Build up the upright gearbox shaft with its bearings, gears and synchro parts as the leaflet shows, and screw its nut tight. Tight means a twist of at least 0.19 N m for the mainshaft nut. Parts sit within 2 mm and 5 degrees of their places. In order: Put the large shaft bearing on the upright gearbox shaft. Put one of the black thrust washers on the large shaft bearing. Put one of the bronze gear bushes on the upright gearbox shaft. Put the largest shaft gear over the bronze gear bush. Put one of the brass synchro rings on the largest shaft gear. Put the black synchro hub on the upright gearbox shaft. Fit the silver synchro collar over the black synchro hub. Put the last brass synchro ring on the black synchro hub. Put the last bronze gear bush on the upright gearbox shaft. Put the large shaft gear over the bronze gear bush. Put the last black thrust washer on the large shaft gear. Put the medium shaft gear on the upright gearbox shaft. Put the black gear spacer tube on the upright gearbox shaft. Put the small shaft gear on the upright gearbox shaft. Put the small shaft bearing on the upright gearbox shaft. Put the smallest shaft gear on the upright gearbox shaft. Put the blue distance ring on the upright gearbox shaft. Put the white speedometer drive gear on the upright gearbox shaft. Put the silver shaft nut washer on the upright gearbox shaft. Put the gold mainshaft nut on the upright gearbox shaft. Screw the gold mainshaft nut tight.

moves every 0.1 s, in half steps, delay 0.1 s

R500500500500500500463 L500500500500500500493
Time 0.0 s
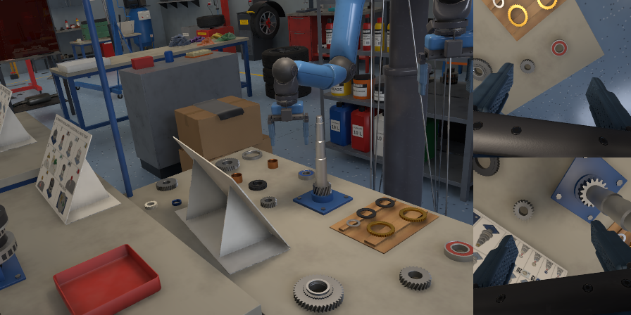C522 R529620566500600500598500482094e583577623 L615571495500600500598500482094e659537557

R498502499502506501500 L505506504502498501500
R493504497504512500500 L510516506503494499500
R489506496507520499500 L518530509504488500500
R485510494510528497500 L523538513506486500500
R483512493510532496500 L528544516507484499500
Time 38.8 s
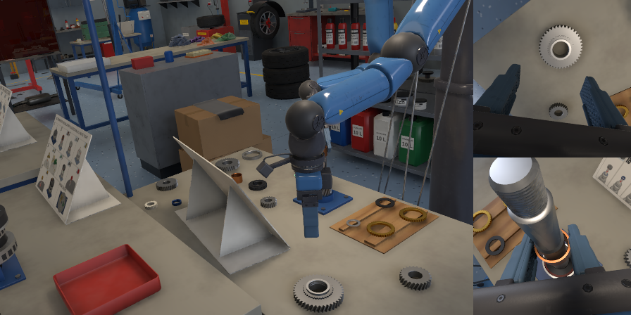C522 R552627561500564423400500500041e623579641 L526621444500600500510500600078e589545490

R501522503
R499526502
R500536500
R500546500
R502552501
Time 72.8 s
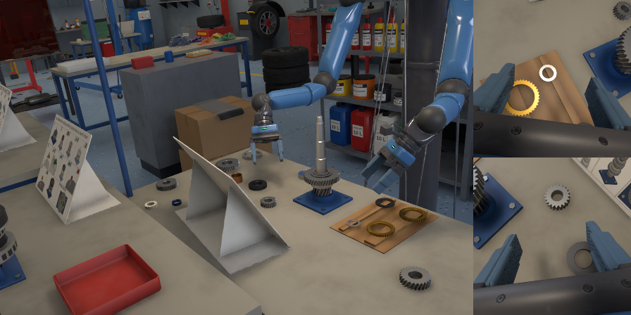C522 R510646594498574432400500503083e578601678 L578639519430571495494500600091e664600588

R469518513488536502500 L508546462499466508500
R468516515490532503500 L510554465497466507500
R471516514492530503500 L508556469495470507500
R478512511492524503500 L504552478497480503500
R486508507495516502500 L503542488499488502500
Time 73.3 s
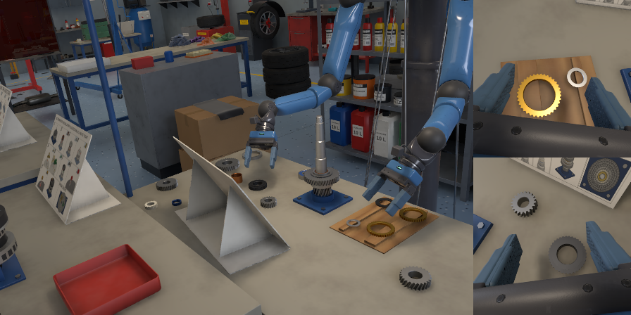C522 R502651598474566430406500535083e584605683 L581653509430565472463500593091e666602591

L502522494
R497500501499502502500
hold
hold
hold
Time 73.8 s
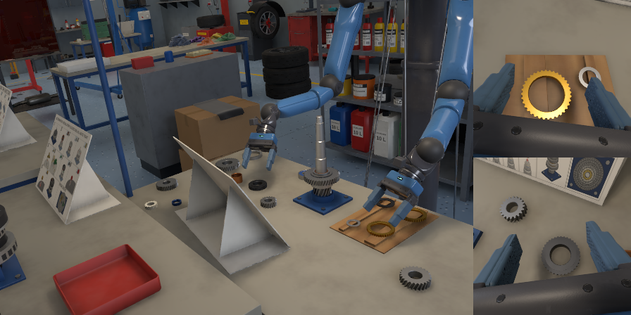C522 R500652599468564430409500542083e585605683 L581658507431564468458500591091e665601591

hold
L499516497
L498530495
L497530497
L498524499
L500518500
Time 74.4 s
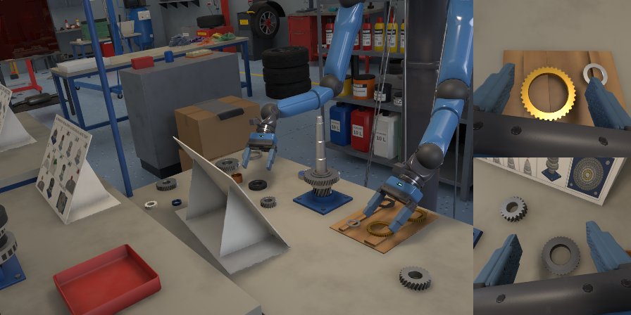C522 R500652599468564430409500542083e585605683 L581663507431564468458500591091e664599588

L502514501
L502508501
hold
hold
L500500500500498500472
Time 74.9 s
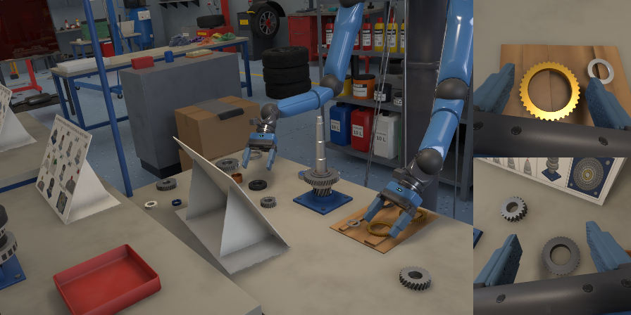C522 R500652599468564430409500542083e585605683 L581667507431564468458500591091e663599587

hold
hold
hold
hold
hold
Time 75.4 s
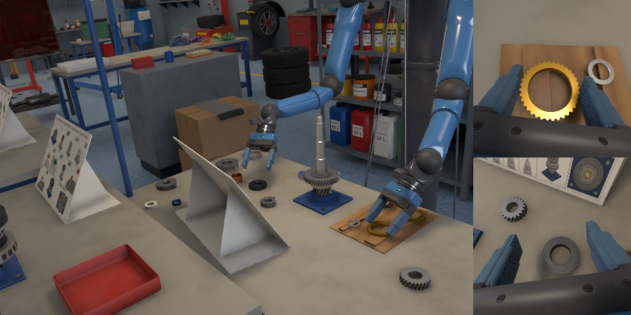C522 R500652599468564430409500542083e585605683 L581667507431564467457500590074e663599587

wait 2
L500484500
L500466500
L499452504500502500500
L496442509
L490426520499504502500
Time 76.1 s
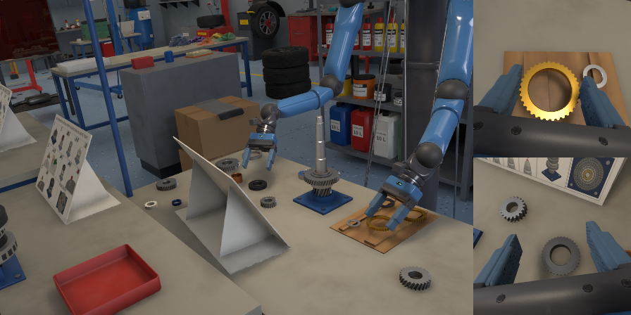C522 R500652599468564430409500542083e585605683 L581661507431565468457500590074e665600590

L486416531499508502500
L480410539500510500500
L478410545500510500500
L474410548500512500500
L471412551500516500500
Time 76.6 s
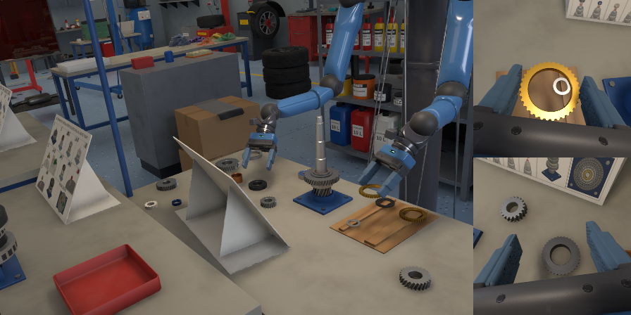C522 R500652599468564430409500542083e585605683 L577638516429564472463500593074e667603596

L468414554502518501500
L466416558502520501500
L464418559500520500500
L462420562499522502500
L459422565501524503500
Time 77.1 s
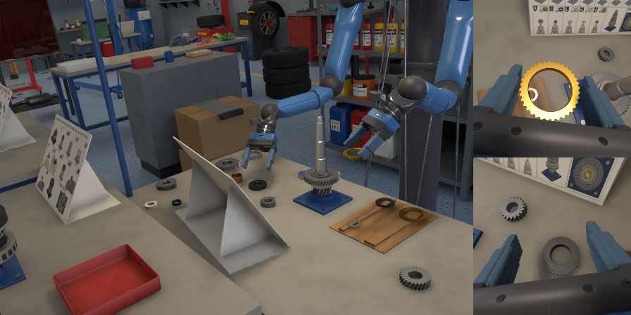C522 R500652599468564430409500542083e585605683 L570617529426565482477500597074e663603597

L458424567502526501500
L457430571500526500500
L455442575500526500500
L454462577500520500500
L457480575500512500500
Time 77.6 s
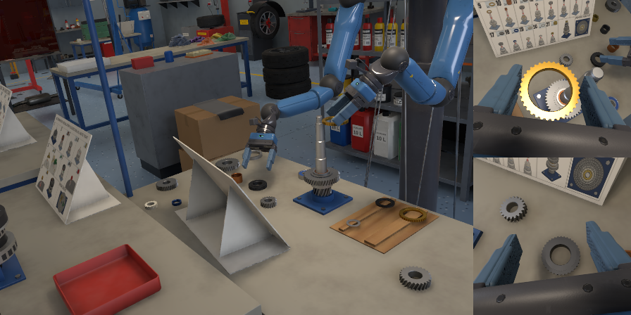C522 R500652599468564430409500542083e585605683 L557596550424565501502500600074e654599595

L467494560500508500500
L477502541
L488504519
L498502506
hold
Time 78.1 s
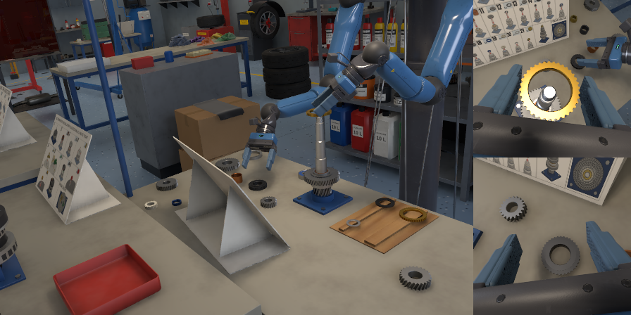C522 R500652599468564430409500542083e585605683 L549594564424565506508500600074e650598599

hold
L502506501
L502516501
L502534501
L502554501
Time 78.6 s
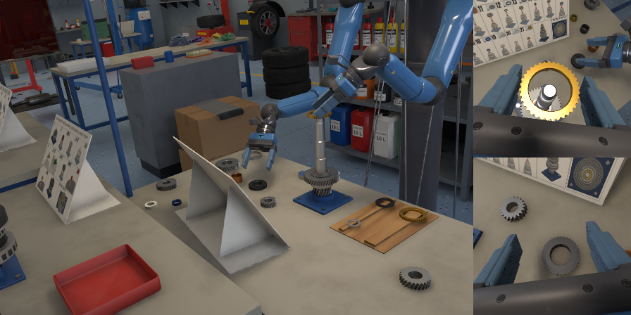C522 R500652599468564430409500542083e585605683 L550596564424565506508500600074e651599599

L500578500
L500594500
L502604501
L502604501
L502598501
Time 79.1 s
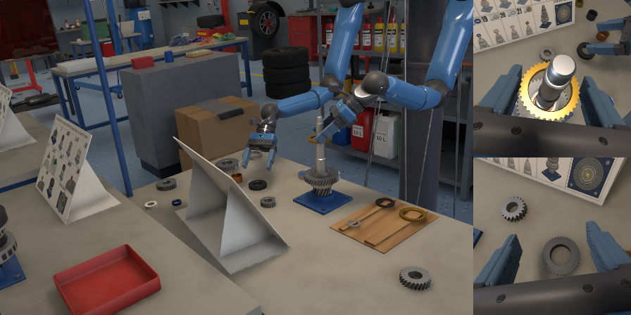C522 R500652599468564430409500542083e585605683 L550619564424565507509500600074e658603604

L502590501
L502566501
L502542501
L502520501
hold
